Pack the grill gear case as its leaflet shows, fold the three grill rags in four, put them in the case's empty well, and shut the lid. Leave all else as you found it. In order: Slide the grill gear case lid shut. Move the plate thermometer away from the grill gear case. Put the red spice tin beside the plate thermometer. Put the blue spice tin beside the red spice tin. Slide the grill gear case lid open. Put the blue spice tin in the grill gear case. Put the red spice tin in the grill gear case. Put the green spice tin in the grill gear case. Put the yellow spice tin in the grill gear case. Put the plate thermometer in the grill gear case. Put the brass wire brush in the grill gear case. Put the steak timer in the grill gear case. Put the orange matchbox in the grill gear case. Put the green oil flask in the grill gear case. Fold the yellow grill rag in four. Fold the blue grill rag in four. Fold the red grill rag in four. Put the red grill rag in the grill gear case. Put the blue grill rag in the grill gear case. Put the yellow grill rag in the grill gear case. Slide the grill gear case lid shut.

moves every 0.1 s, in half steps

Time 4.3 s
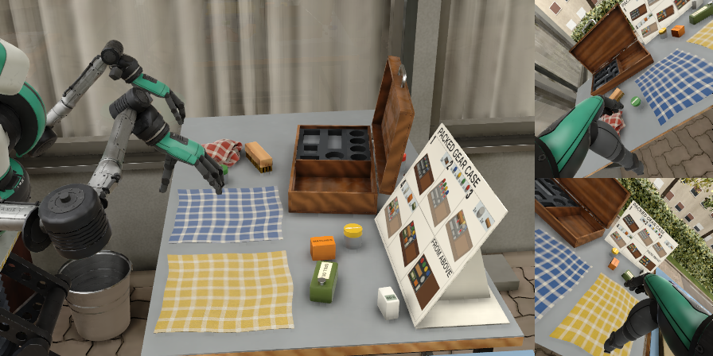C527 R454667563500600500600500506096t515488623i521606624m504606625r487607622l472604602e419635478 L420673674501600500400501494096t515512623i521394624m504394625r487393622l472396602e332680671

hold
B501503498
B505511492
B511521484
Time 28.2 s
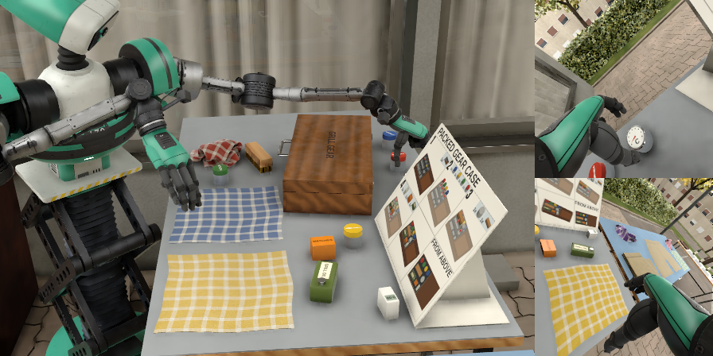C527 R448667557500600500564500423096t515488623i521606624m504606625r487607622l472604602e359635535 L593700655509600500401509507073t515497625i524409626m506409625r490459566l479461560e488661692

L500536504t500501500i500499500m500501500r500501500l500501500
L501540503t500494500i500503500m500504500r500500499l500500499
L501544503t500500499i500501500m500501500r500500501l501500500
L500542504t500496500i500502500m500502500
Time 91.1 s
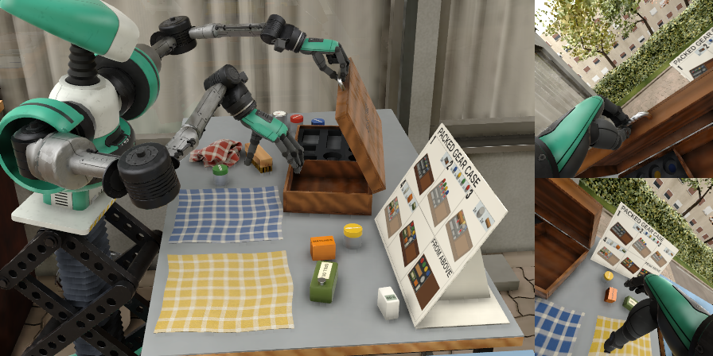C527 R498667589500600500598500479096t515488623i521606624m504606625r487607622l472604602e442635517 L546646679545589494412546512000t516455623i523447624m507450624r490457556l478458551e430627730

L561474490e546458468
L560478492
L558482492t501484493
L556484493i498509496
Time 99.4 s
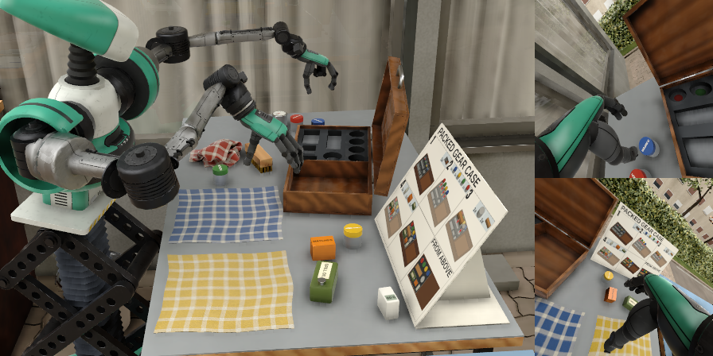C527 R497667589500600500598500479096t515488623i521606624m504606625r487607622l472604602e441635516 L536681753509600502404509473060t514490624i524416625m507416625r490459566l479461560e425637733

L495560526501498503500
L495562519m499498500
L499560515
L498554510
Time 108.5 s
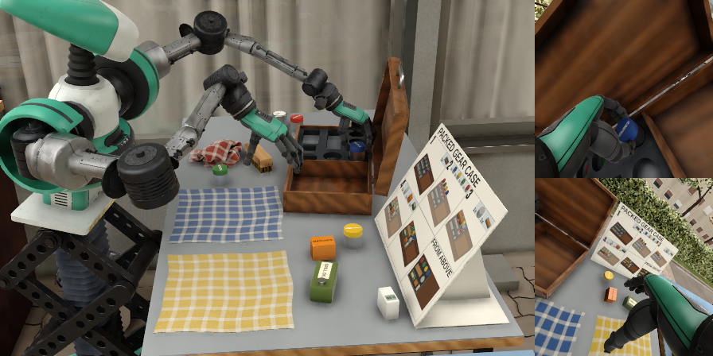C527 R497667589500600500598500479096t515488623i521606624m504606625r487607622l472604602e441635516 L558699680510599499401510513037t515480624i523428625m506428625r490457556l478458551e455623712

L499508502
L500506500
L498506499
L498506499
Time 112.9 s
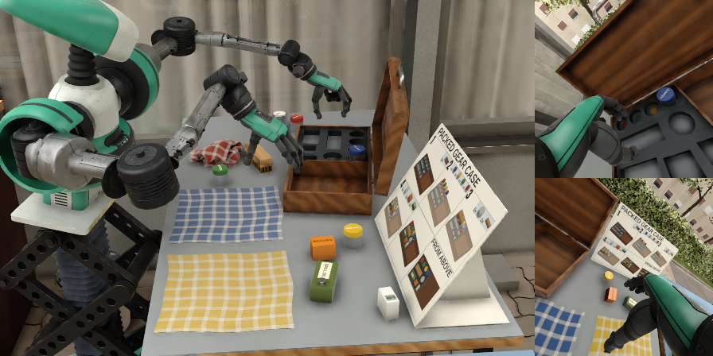C527 R497667589499600500598501479096t515488623i521606624m504606625r487607622l472604602e441635516 L541684711510599500401510499057t515489624i523418625m506417625r490460566l479461560e429631731

L462502599501486503500i500499500
L462502599502484501500t500501500i500499500m500499500
L462502599500484500500
L462502599499484502500t500501500i500499500m500499500e464554504
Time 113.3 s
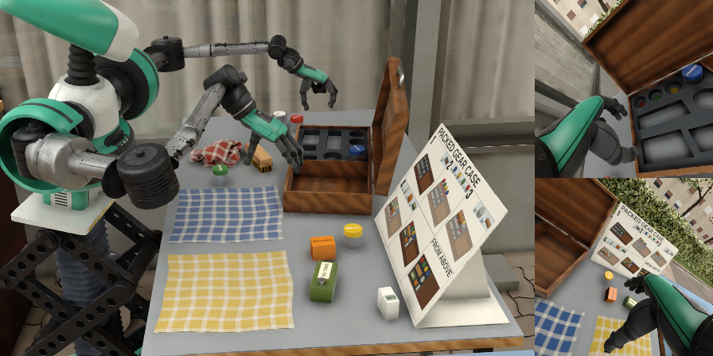C527 R497667589500600500598501479096t515488623i521606624m504606625r487607622l472604602e441635516 L533685731510600501401510488059t515490624i524416625m506416625r490460566l479461560e419646735

L462502597501484503500m500499500e471534502
L464502593501484503500t500501500i500499500m500499500
L466506588502486501500i500499500
L469510578502490501500
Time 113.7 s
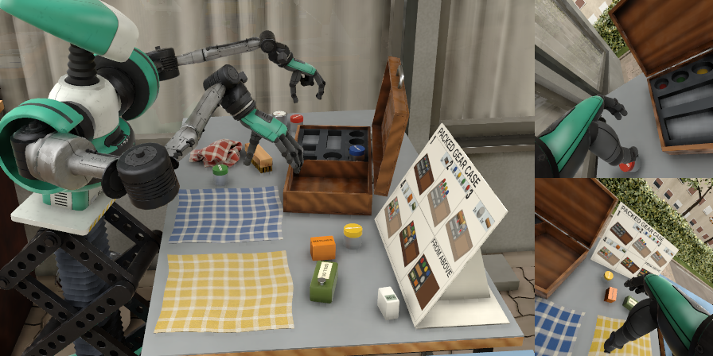C527 R497667589500600500598501479096t515488623i521606624m504606625r487607622l472604602e441635516 L525686750509600501403509478061t515491624i524415625m506415625r490460566l479461560e414653735

L471524566502492501500
L477534556500494500500
L482544544500496500500
L488548534
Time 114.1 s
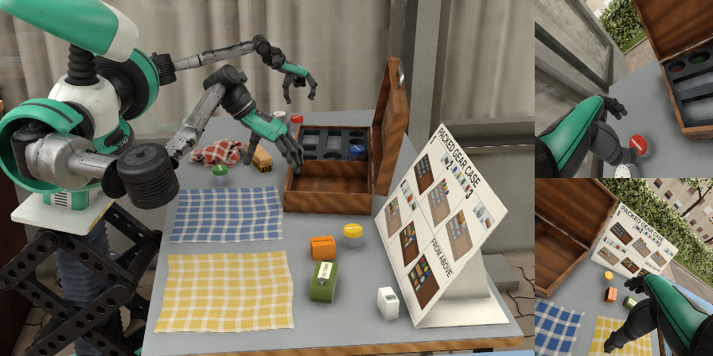C527 R497667589500600500598500479096t515488623i521606624m504606625r487607622l472604602e441635516 L520692763509600502404509473061t515491624i524415625m506415625r490460566l479461560e412657734

L491542524
L492530516
L495516507
hold
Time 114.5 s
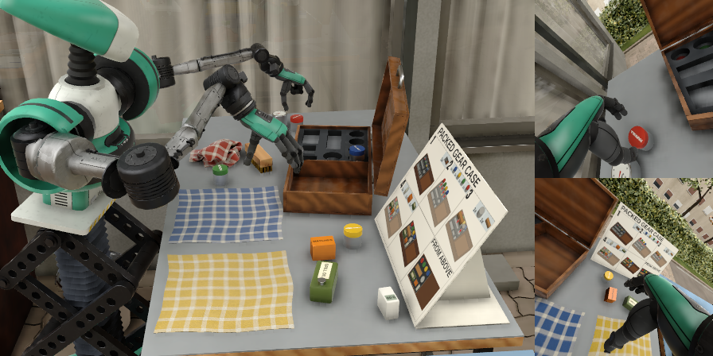C527 R497667589500600500598500479096t515488623i521606624m504606625r487607622l472604602e441635516 L519699766509600502404509473061t515491624i524415625m506415625r490460566l479461560e411659734

hold
L500498500
hold
L500510500
L498524499t500499500i500501500m500501500
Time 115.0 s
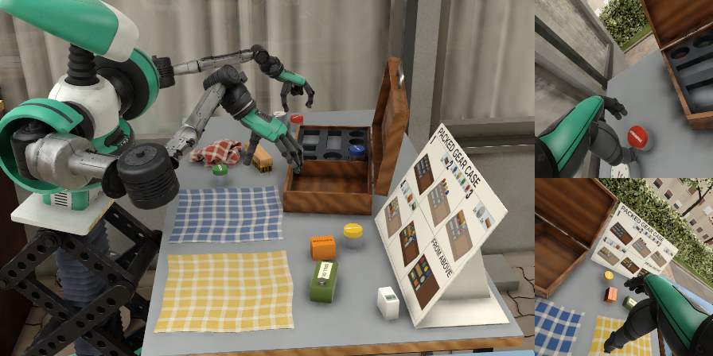C527 R497667589500600500598500479096t515488623i521606624m504606625r487607622l472604602e441635517 L519701766508600502404509473061t515491624i524415625m506415625r490460566l479461560e411659734

L497538501
L497546501e498502499
L498542499i500501500
L496530499
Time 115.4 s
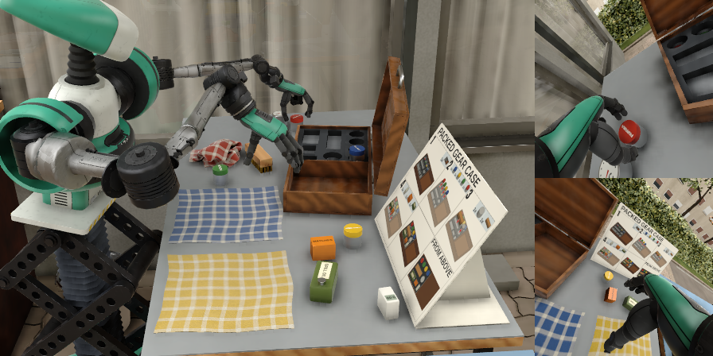C527 R497667589500600500598500479096t515488623i521606624m504606625r487607622l472604602e441635517 L519709766508600502404509473059t515490624i524416625m506416625r490460566l479461560e411660734

L498516499500498500500
hold
hold
hold
Lt500495500i500505500m500505500
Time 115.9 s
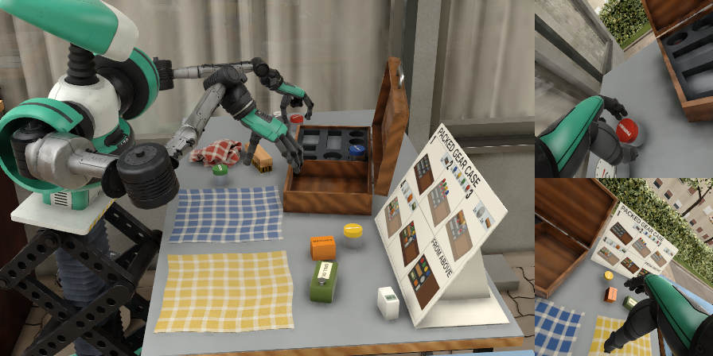C527 R497667589500600500598500479096t515488623i521606624m504606625r487607622l472604602e441635516 L518711766508600502404509473059t515490624i524416625m506416625r490460566l479461560e411660734

hold
Lt500495500i500505500m500505500
Lt500496500i500505500m500505500
Lt500496500i500505500m500505500
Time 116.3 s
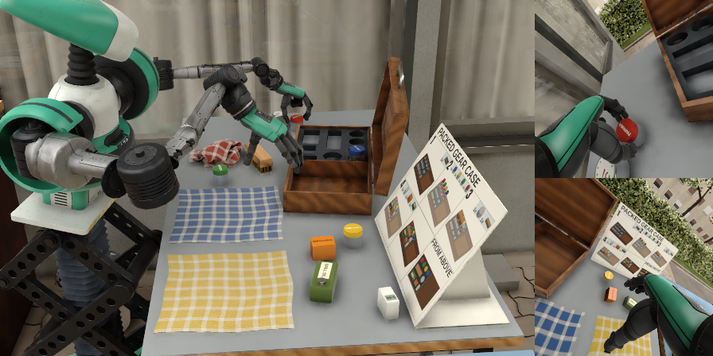C527 R497667589500600500598500479096t515488623i521606624m504606625r487607622l472604602e441635516 L518711766508600502404509473047t515484624i523423625m506423625r490460566l479461560e411660734

Lt500496500i500505500m500505500
Lt500496500i500505500m500505500
Lt500496500i500505500m500505500
Lt500501500i500499500m500505500
Lt500497500i500501500m500501500
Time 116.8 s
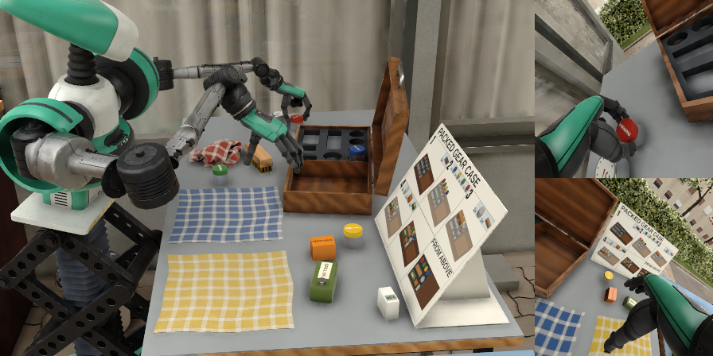C527 R497667589500600500598500479096t515488623i521606624m504606625r487607622l472604602e441635516 L518711766508600502404509473040t515483624i524427626m506428626r490460566l479461560e411660734

Lt501489498i500504499m500503498r500499498l500500498
Lt501483497i499508499m500505498r500500497
Lt501487498i499506499m500505498l501500497
Lt501487498i499507499m500507498r500500497
Lr500500497l501500497
Li499508499r500500497
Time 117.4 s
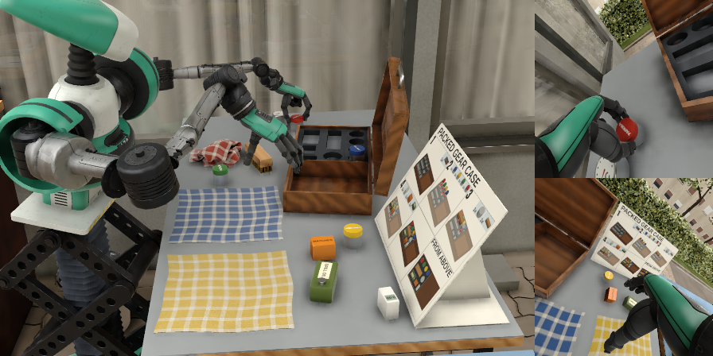C527 R497667589500600500598500479096t515488623i521606624m504606625r487607622l472604602e441635517 L518711766508600502404509473038t515481624i524428625m506428625r490460562l480461556e411660734

Lr500500497l500500498
L500492500t501486497m500507498r500500497l500500498
L500480500t501485497i499508498l500500498
L500462500r500499498l500499498
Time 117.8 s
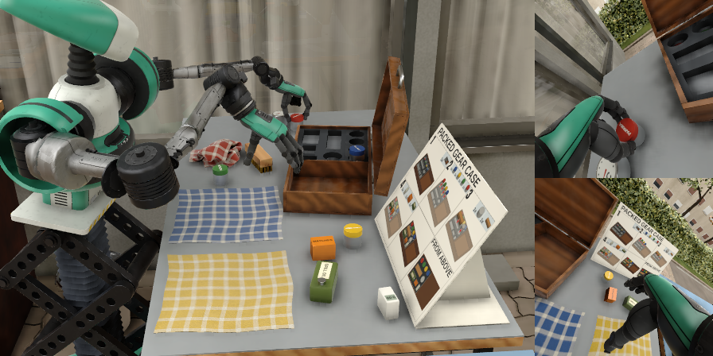C527 R497667589500600500598500479096t515488623i521606624m504606625r487607622l472604602e441635517 L518709766508600502404509473038t515481624i524428626m506429625r491460559l479461553e411660734

L500446500
L501434496t501484497m500508498l500499499
L506430489t501483497i499509498r499499499l500499499
L514432480500502500500
